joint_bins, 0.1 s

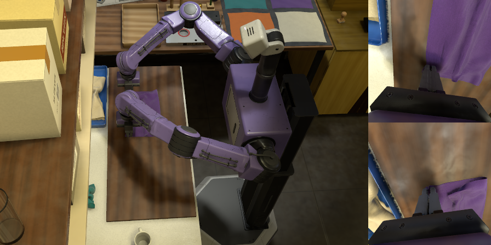R joints 113 55 58 99 -52 -91 -23, 519 -287 14, 1 0 -100, -100 2 -1, 7. L joints 111 -7 56 66 103 82 -55, 525 -75 14, 1 0 -100, -100 2 -1, 3. Torso joints 742. Base. Camera 494 979 1540, -11 -58 -81, -99 10 6

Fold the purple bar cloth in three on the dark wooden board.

129 129 128 129 128 128 129 17 129 129 128 130 128 127 129 19 128 128 128 128
